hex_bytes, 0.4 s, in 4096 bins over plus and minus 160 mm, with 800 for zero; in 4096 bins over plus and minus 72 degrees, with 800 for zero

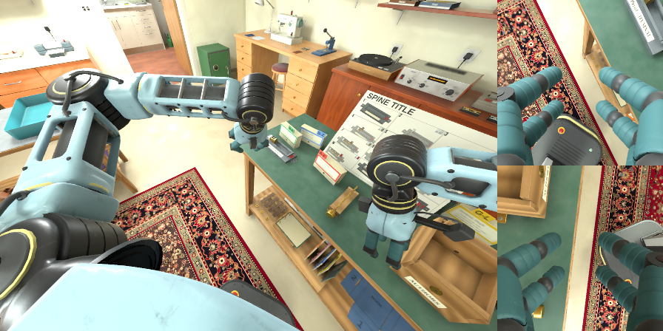R 300 387 97, 32 88 -35, -73 0 -68, 32, tips 19 -24 131, 19 24 131, -19 24 131, -19 -24 131. L -3 346 389, -7 88 47, 99 0 15, 32, tips 19 24 131, 19 -24 131, -19 -24 131, -19 24 131. Base. Head 24 49. Camera 566, 0 76 65, 100 0 0

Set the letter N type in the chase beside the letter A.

8047FF803800800800B598008008008008008008008008008008008007FE8047FD800800800B798008008008008008008008008008008008006772E5895800800
